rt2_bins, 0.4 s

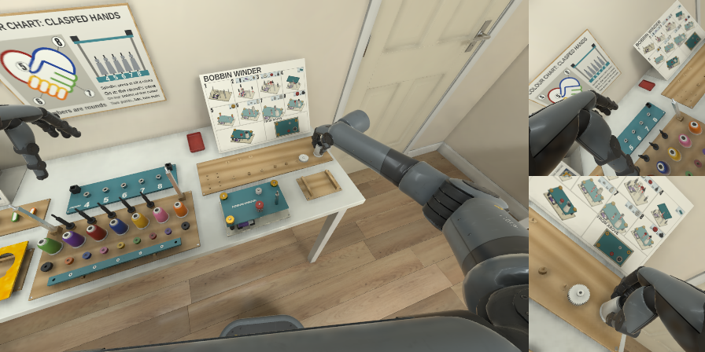R 723 -280 36, 0 0 -100, 97 24 0, 24, tips 17 27 123, 25 67 125, 6 69 125, -14 43 56. L 480 400 324, 0 1 -100, -100 -1 0, 96, tips 17 13 122, 29 -106 123, 6 -107 125, -18 -107 121. Base. Head -5 52. Camera 125 -6 646, 61 -5 -79, -9 -100 0

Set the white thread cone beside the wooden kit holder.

0 128 128 128 128 128 128 179 124 96 141 130 148 135 128 146 135 128 128 128 128 128 128 128 128 128 0 128 128 128 128 128 128 128 128 128 128 128 128 128 128 128 128 128
